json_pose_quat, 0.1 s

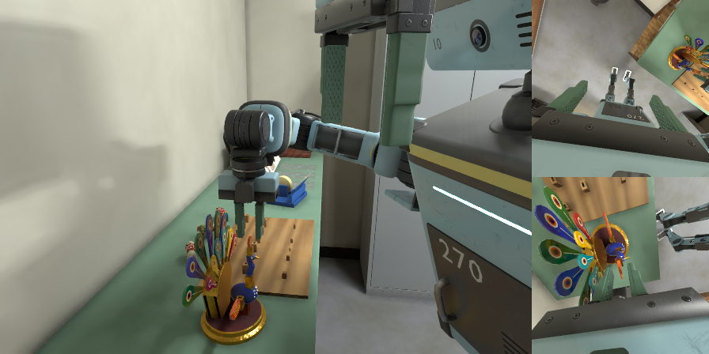R 410 -269 217, 1 1 -100, -93 38 0, 26. L 366 94 486, 0 0 -100, 0 -100 0, 110. Base. Camera 503 379 525, -18 -94 -28, -98 20 -1
{"right": {"position": [0.410, -0.269, 0.217], "rotation": [0.006, -0.558, 0.830, 0.003], "gripper": 0.026}, "left": {"position": [0.366, 0.094, 0.486], "rotation": [0.001, 1.000, 0.001, 0.001], "gripper": 0.110}, "base": [0.000, 0.000, 0.000]}

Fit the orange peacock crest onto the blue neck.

{"right": {"position": [0.390, -0.268, 0.248]}, "left": {"position": [0.365, 0.094, 0.486]}}
